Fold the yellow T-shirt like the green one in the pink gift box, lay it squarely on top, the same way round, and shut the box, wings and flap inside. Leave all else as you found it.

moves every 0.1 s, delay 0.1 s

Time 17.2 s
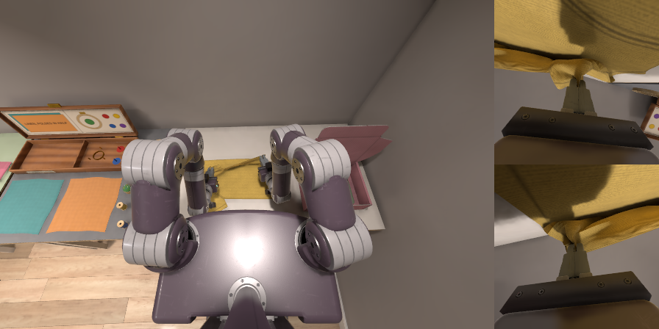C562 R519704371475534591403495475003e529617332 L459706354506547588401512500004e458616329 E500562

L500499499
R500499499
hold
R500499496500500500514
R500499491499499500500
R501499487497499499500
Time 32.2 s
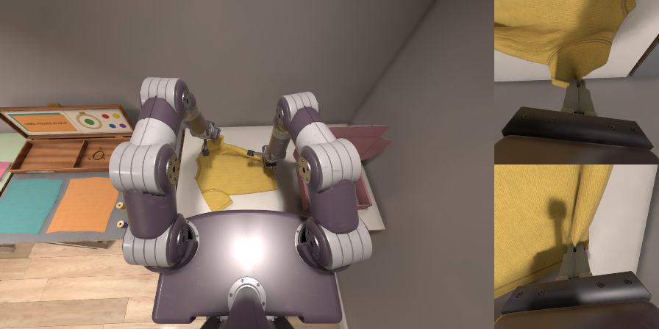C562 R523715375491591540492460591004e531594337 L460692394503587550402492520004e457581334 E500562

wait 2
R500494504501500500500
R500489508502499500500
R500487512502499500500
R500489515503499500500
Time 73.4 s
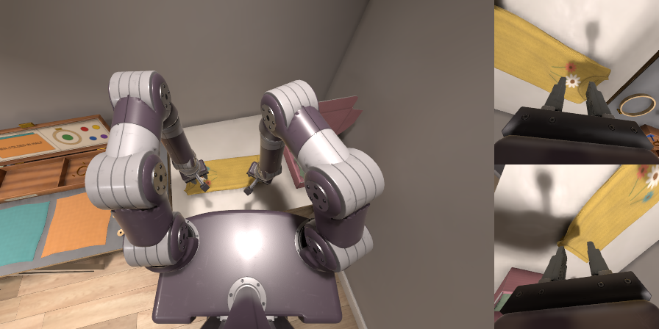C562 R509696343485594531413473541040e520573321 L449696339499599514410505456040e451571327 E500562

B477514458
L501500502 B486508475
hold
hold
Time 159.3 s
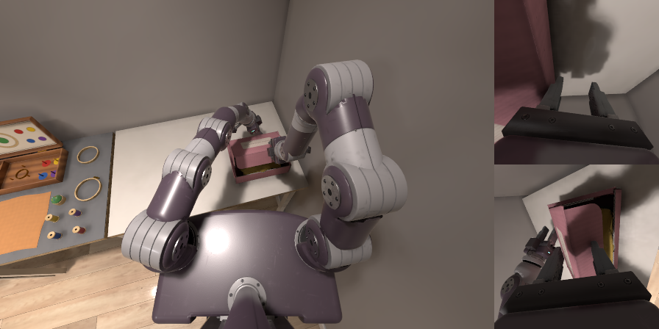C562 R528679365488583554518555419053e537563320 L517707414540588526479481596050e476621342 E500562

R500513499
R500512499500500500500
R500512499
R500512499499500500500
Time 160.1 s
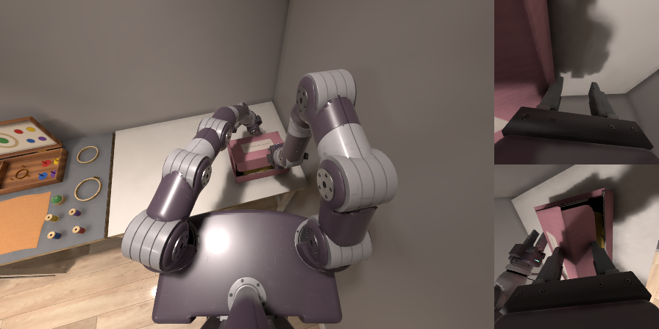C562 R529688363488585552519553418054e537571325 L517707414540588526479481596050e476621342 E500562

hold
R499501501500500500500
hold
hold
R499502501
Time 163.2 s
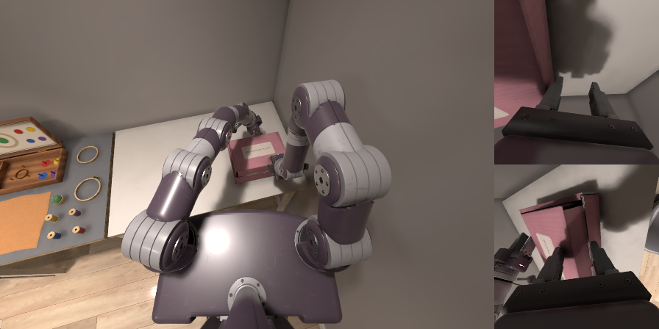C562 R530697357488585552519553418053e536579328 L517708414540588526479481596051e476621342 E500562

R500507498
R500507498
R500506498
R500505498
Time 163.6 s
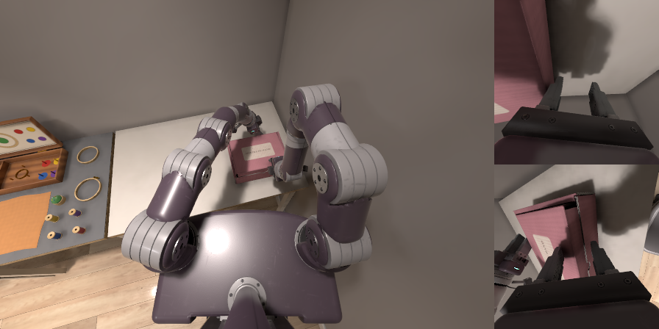C562 R530700356488584552519554418052e536583329 L517708414540588526479481596051e476621342 E500562

hold
hold
hold
R500501499
R500503499
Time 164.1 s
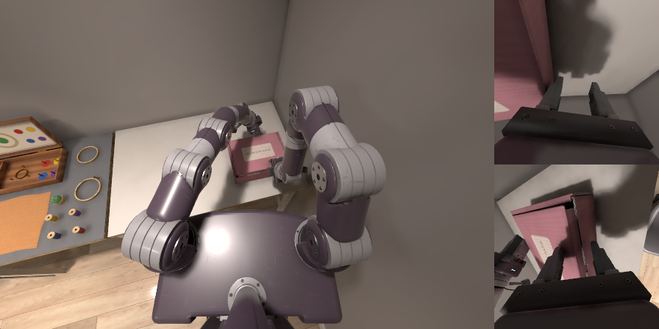C562 R530701356488585552519553418053e536584330 L517708414540588526479481596051e476621342 E500562

R500505499
R500505499
R500505499
R499505499
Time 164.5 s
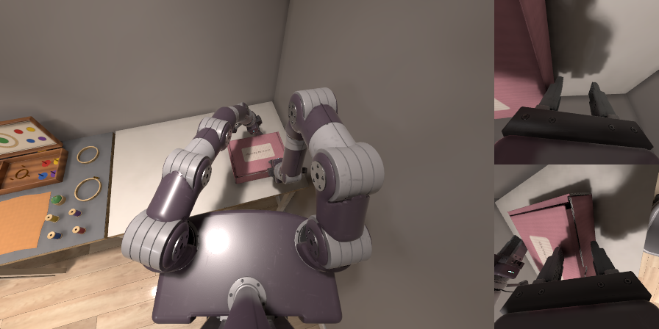C562 R530703356488585552519553418052e536586330 L517708414540588526479481596051e476621342 E500562

R499505499
R500504499
R500502499
hold
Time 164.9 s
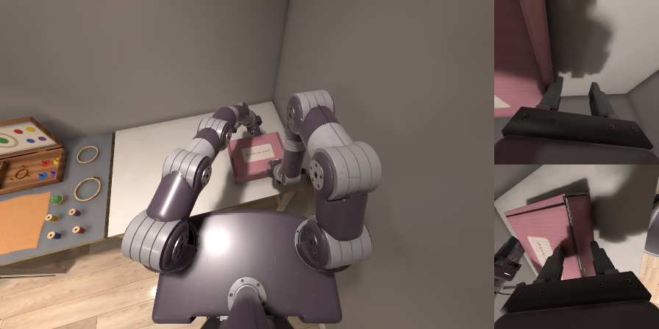C562 R530705356488585552519553418052e536588331 L517708414540588526479481596051e476621342 E500562

hold
R500495499500500500540 L498494500
R500489498500500500540 L496488501
R500484498500500500535 L493482501
R500481498 L491479500
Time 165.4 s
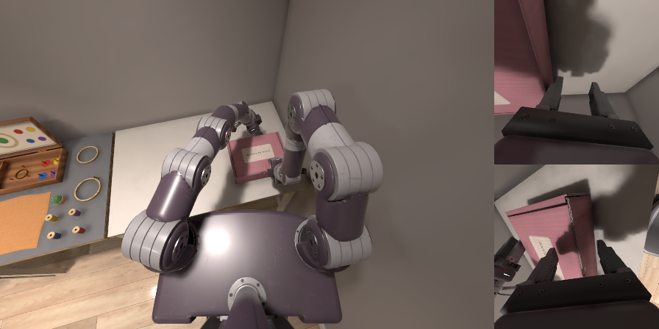C562 R530702355488585552519553418094e536584329 L516705414540588526479481596051e475617342 E500562

R500479498 L490476498
R500478498 L489475495
R500479498 L488474493
R500480498 L488475492
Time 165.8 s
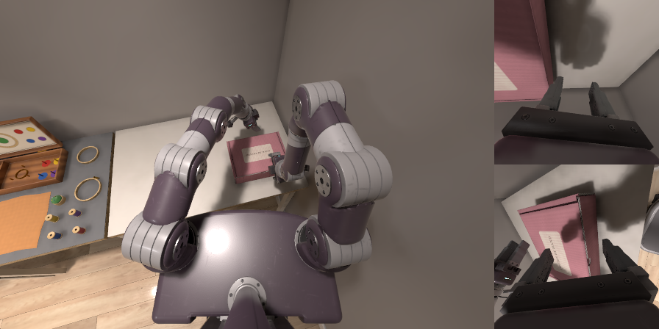C562 R531694355488585552519553418094e537575325 L512695413540588526479481596051e473605342 E500562

R500482498 L489478492
R500485498 L491482492
R500491498 L495489495
hold
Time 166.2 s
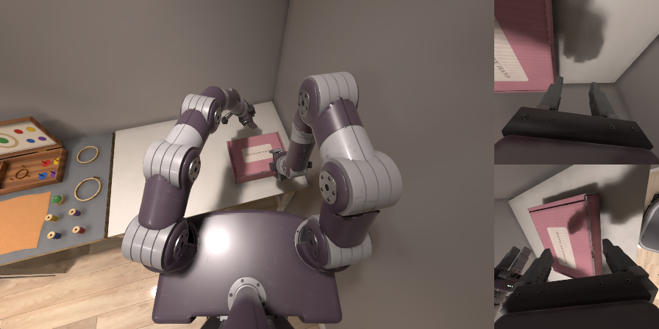C562 R531687354488585552519553418094e538569322 L507687411541588526479481596051e471597340 E500562

hold
hold
R499495500 L494493495500500500540
R499489500 L488486491500500500540
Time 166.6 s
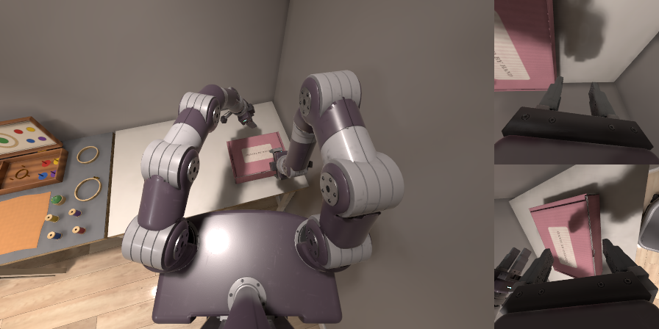C562 R531687354488585552519553417094e538568321 L507686410540588526479482596051e470595340 E500562

R499485499 L483480489500500500534
R500484499 L480478488
R500482500 L478477486
R500480500 L477476484
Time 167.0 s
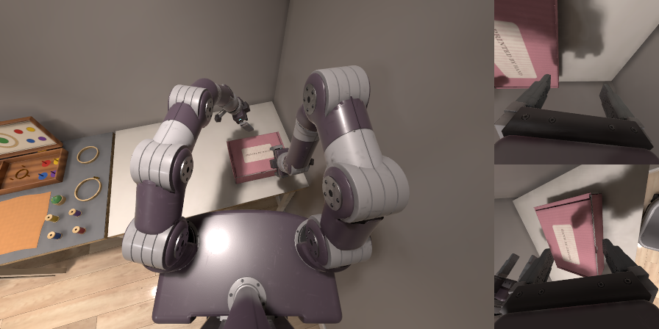C562 R531680355488585552519553418094e539562317 L500678406541588526479481596094e466585336 E500562

R499478501 L476476480
R499478501 L474476477
R500478501 L473478474
R500477502 L472480472
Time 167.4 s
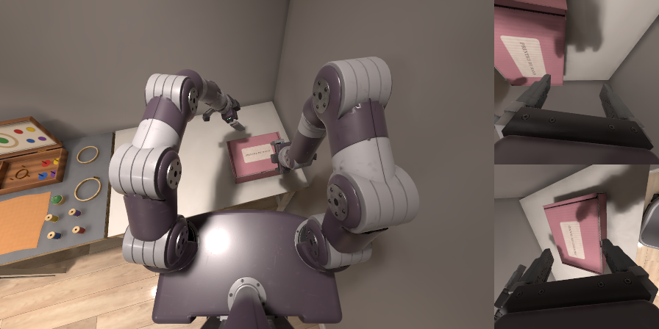C562 R531671355488585552519553418094e540554310 L489669398541587526479481596094e459573329 E500562

R500478502 L473483471
R500479502 L474485470
R500480503 L476487471
R500481502 L478489472
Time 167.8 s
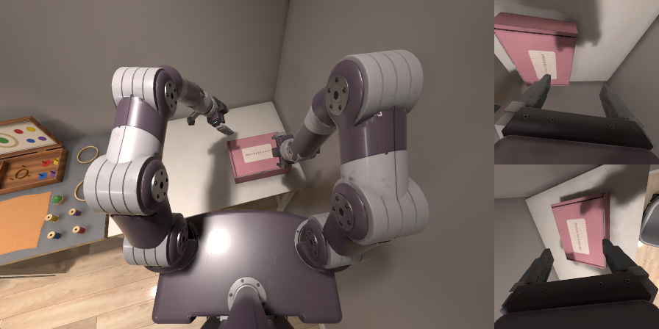C562 R531662356488585552519553418094e541547303 L478662386541587527478481596094e453563319 E500562

R500484502 L481491475499500501500
R500487501 L485492479
R500492501 L491495488
hold
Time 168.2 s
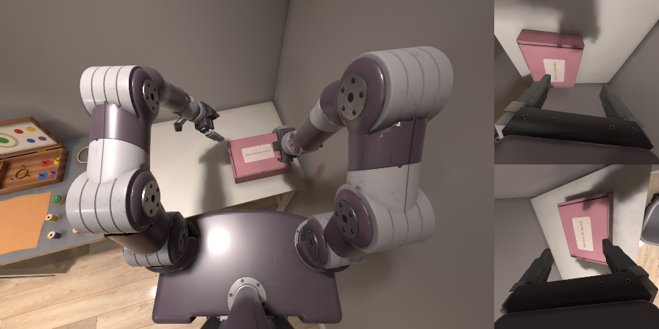C562 R531656357488585552519553418094e542544299 L471658377540588526478481596094e450559313 E500562

R501499500
hold
hold
hold
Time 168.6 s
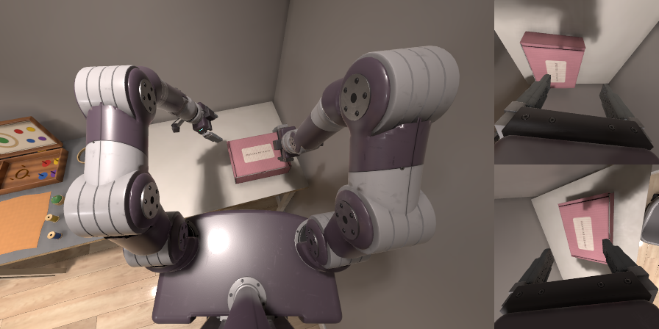C562 R531656357488585552519553417094e542544298 L471659376540588526479482596094e450559313 E500562

hold
hold
hold
hold
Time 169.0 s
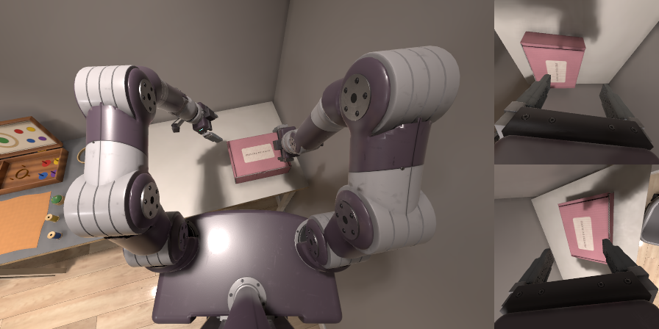C562 R531656358488585552519553417094e542544298 L471658376540588526479482596094e450559313 E500562

hold
hold
hold
hold
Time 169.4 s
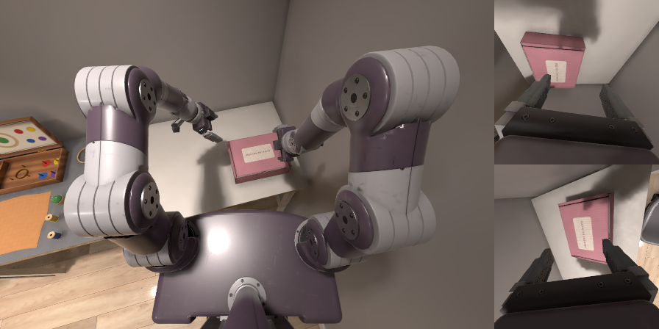C562 R531656358488585552519553417094e542544298 L471658376540588526479482596094e450559313 E500562

hold
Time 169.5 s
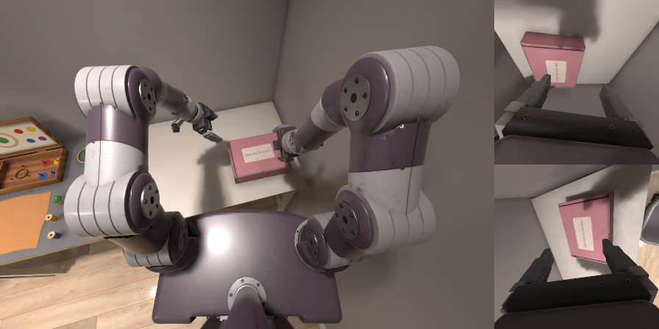C562 R531656358488585552519553417094e542544298 L471658376540588526479482596094e450559313 E500562

hold
hold
hold
hold
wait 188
done
